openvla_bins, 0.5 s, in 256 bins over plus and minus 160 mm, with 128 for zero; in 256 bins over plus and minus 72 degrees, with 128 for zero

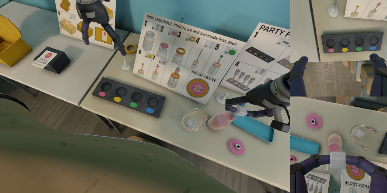R 303 52 414, -3 43 90, -96 -25 9, 22, tips 0 -21 129, 0 18 130. L -145 -178 448, 0 47 88, 93 32 -17, 126, tips 0 75 146, 0 -74 147. Base. Camera 581, 0 -47 -88

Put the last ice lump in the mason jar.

59 137 165 125 125 114 15 128 128 128 128 128 128 127 128 129 128 128 128 255 128 128 128 128 128 128 128 128 128
